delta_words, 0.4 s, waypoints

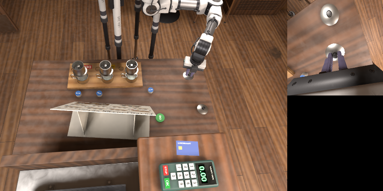R 332 890 595, 1 100 -1, 98 -1 -18, 17. Base. Camera 973, 7 89 45, 100 -7 0

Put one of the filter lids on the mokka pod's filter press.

R left 136 up 65 near 2 tipaway 0 close 6 B500500500
